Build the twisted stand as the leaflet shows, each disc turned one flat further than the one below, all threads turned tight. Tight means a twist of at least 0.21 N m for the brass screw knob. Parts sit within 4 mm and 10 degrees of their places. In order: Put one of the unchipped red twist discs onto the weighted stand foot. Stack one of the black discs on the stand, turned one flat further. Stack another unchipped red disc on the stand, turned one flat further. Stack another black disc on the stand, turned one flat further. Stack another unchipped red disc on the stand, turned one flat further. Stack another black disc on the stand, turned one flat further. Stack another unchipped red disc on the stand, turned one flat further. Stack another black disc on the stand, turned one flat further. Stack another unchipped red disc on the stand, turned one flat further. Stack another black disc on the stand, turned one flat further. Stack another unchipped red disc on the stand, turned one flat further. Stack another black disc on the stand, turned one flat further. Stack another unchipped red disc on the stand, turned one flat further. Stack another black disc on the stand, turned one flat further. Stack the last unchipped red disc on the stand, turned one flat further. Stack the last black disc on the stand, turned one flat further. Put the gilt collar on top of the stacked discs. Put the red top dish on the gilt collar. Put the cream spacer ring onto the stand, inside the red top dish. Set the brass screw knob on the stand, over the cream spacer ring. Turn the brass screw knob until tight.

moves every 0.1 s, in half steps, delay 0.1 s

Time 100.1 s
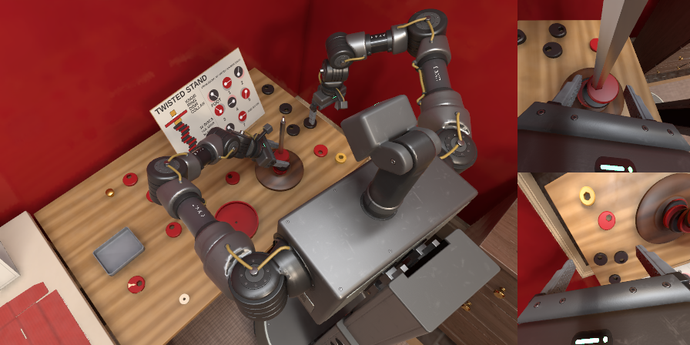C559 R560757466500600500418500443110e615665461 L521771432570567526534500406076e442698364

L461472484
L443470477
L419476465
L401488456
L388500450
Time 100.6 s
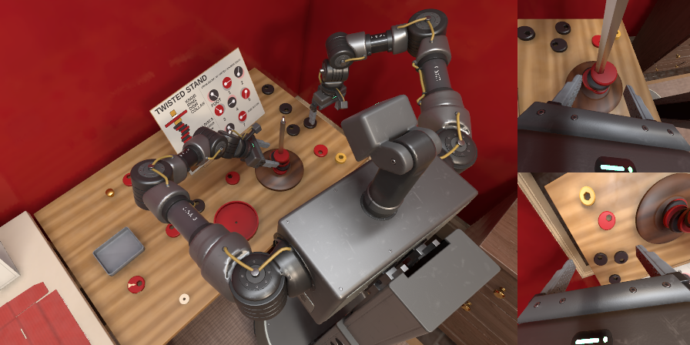C559 R560757466500600500418500443110e615665461 L507765426570567526535500406076e430692354

L385508447500498500500e441482431
L385516443
L390520440
L390526438498498500500
L389530442
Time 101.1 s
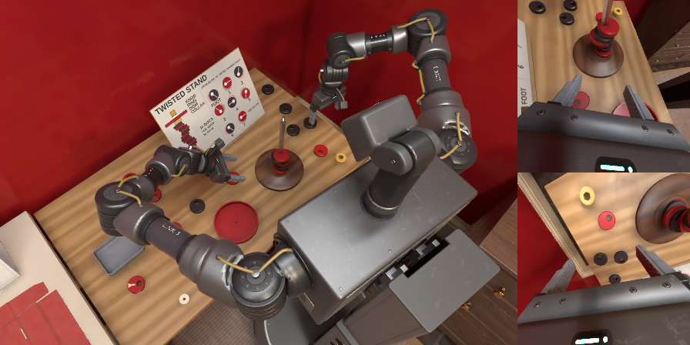C559 R560757466500600500418500443110e615665461 L475769410569567527536500407076e417689335

L389534444
L390536448
L401540454500498500500
L416542462
L445540473
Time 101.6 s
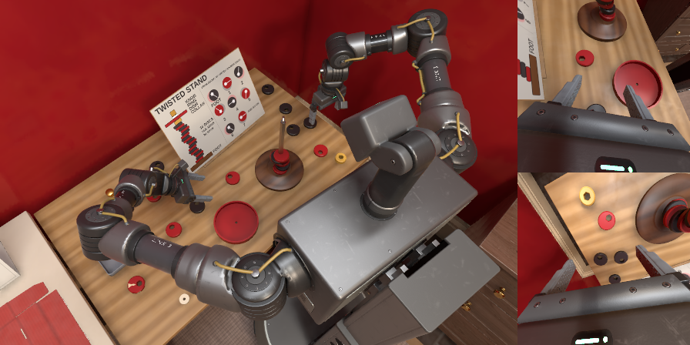C559 R560757466500600500418500443110e615665461 L451778398569567528537500407076e413691325

L473534486
L491528495
L498520500
hold
hold
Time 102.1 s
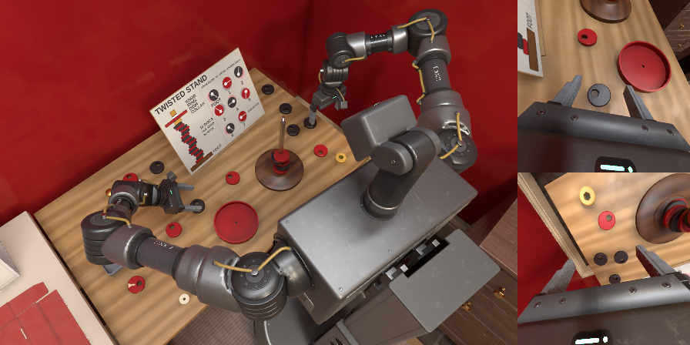C559 R560757466500600500418500443110e615665461 L445785395569567528537500407076e414695326

L500500500
hold
hold
L500508500
L500518500500502500500
L500536500
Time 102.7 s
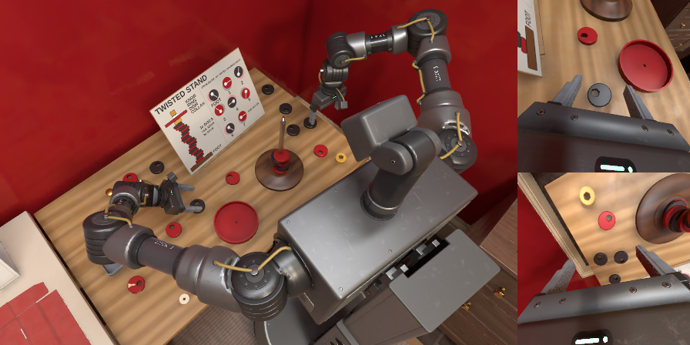C559 R560757466500600500418500443110e615665461 L445787395569567527537500407076e414696327

L500548500500502500500
L502552498
L500542500
L500530500
L500518500
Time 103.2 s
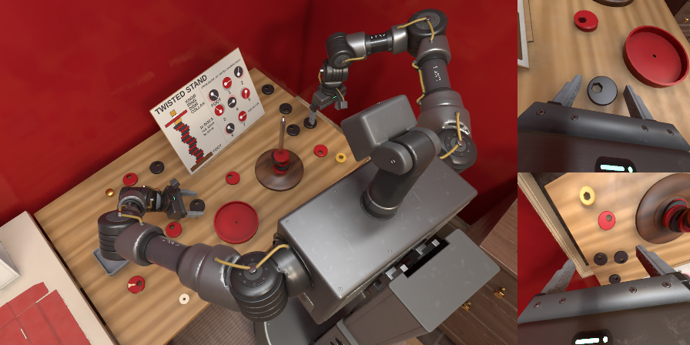C559 R560757466500600500418500443110e615665461 L445798395569567527536500407076e419704331

L500508500
L500504500
hold
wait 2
L500500500500500500460
L500500500500500500460
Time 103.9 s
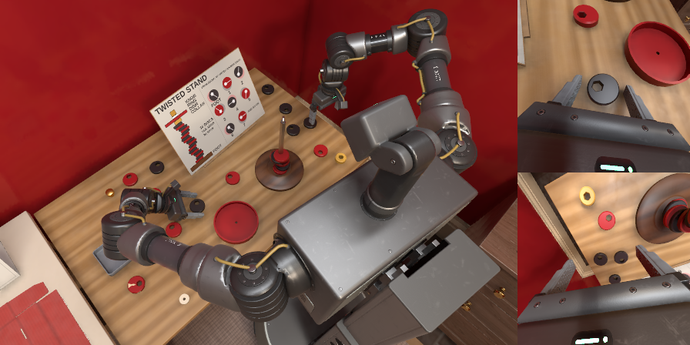C559 R560757466500600500418500443110e615665461 L445799395569567527536500407076e419705331

L502500500500500500460
L502498500500500500460
L500498498500500500460
L498500500500500500490
L496496499500500500490
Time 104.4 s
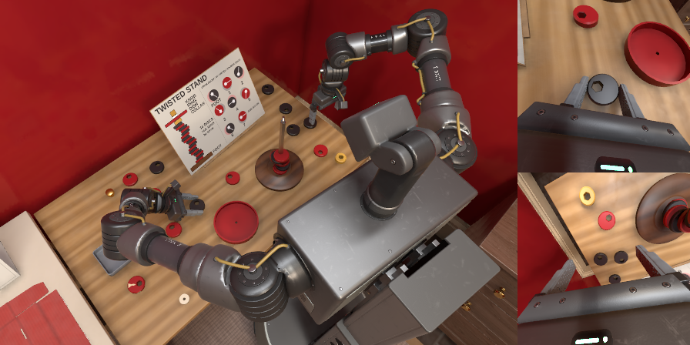C559 R560757466500600500418500443110e615665461 L445799395569567527536500407054e419705331

L491490497500500500490
L487480494
L485470493
L493454497500498500500
L511434506500492500500
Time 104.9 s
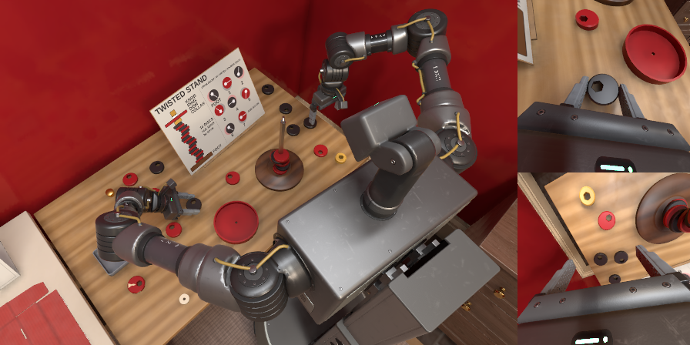C559 R560757466500600500418500443110e615665461 L443793394569567527537500407054e416700328

L536416518500488500500
L553406525500484498500
L566404529500480498500
L571404532500478500500
L573402534502476500500
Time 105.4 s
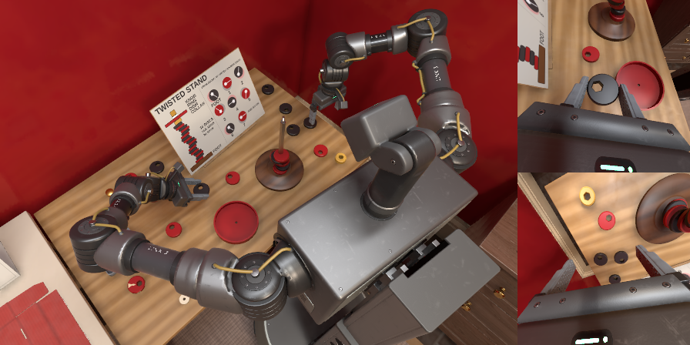C559 R560757466500600500418500443110e615665461 L456770401564567537551500414054e410689319

L573404534502472498500e492468487
L573406534500470498500
L571408534500470500500
L571408534500470500500
L571408536502468500500
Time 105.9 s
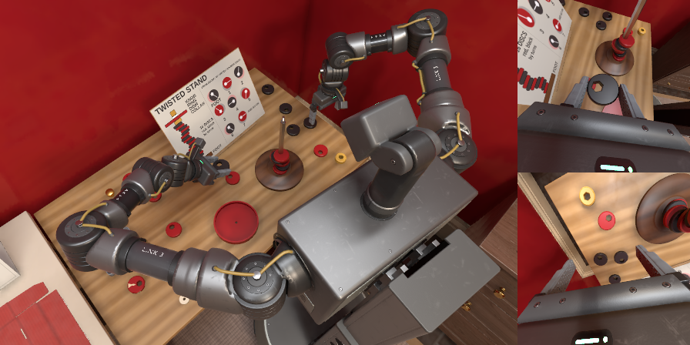C559 R560757466500600500418500443110e615665461 L474746410552567553571500430054e410680320

L573408536502468500500
L573410536500466500500e529436574
L576412538500466500500e542420588
L578416539500466500500
L582424541500466500500
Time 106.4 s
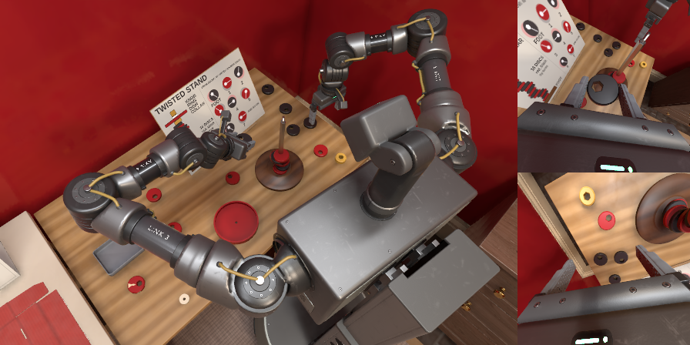C559 R560757466500600500418500443110e615665461 L493723420534567566589500454054e418664340

L585436544500468500500
L591450547500470500500
L596462550500470500500e642414605
L589480546500474500500
L571500534500480500500
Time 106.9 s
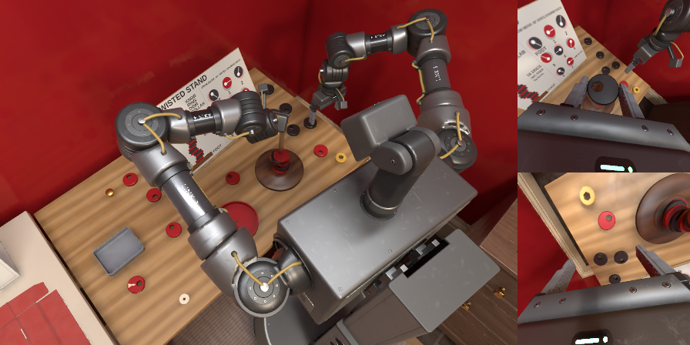C559 R560757466500600500418500443110e615665461 L516711432516567573598500478054e448643366

L545516523500486500500
L520524511500492500500
L507526503
L502522500
L500514500
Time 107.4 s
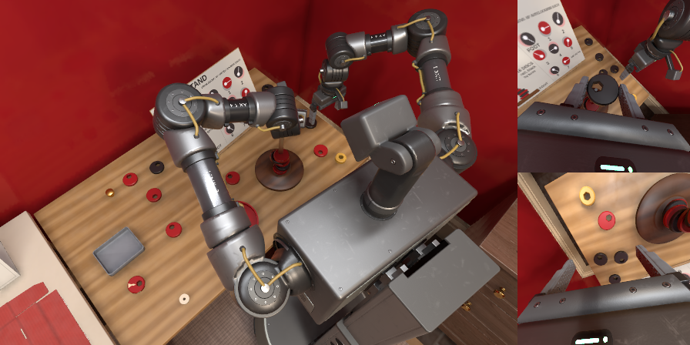C559 R560757466500600500418500443110e615665461 L522717435511567573599500485054e459645373

hold
L500502500
L500500498500498500500
hold
L500500500
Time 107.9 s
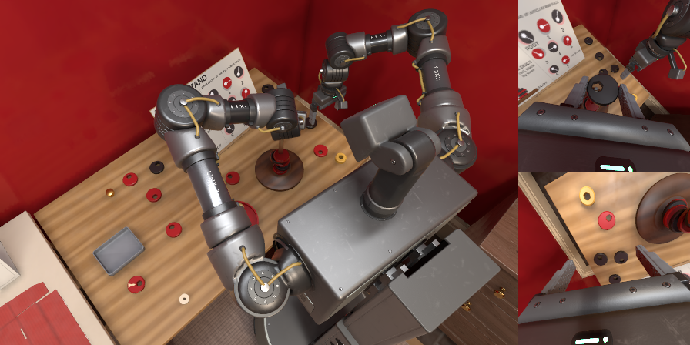C559 R560757466500600500418500443110e615665461 L522717435510567574599500486054e459645374

hold
L500504500
L500508498
L500512500
L500512500500502500500
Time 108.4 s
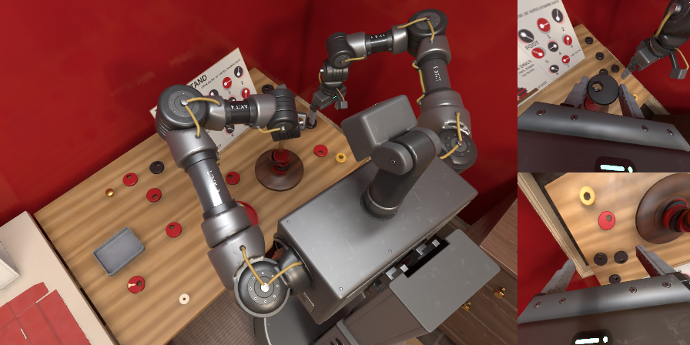C559 R560757466500600500418500443110e615665461 L522719435510567574599500486054e459647374

L500512500
L500512498
L500512498
L500512500
L500512500
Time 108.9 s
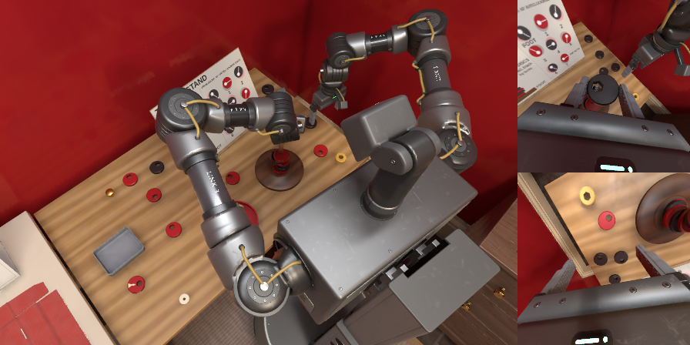C559 R560757466500600500418500443110e615665461 L522722435511567573599500485054e459650375

L500510500
L500508500
L500508500
L500506498
L500506498
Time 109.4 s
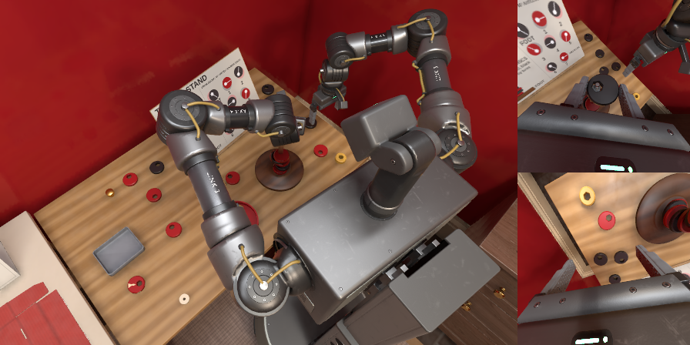C559 R560757466500600500418500443110e615665461 L522725435511567573599500485054e459652375

L500504500
L500506500
L500508500
L500512498
L500510498
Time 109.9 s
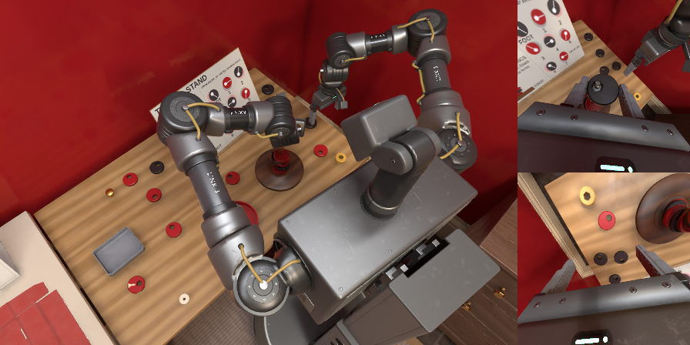C559 R560757466500600500418500443110e615665461 L522727435511567573599500485054e458653375

L500506498
hold
hold
L500512498
L500528498e501516504
L500554498
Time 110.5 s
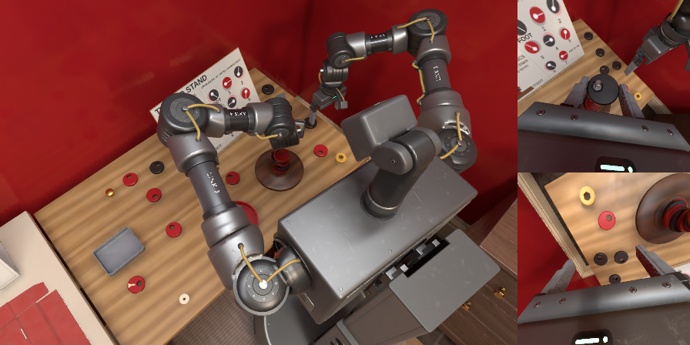C559 R560757466500600500418500443110e615665461 L522729435511567574599500485054e458656376

L500576498
L500598498
L500604498
L500602498e495586497
L500592498e493572497
